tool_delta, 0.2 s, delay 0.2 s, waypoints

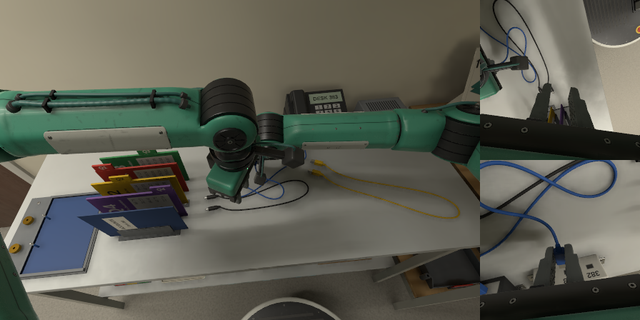R 18 583 426, -13 94 33, -99 -10 -9, 14. L -20 415 230, 3 100 4, -42 5 -91, 26. Base. Camera 643, -4 80 59, 100 5 0

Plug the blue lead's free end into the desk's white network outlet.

R470505535511499496486 L500506497495499495500 B500500500
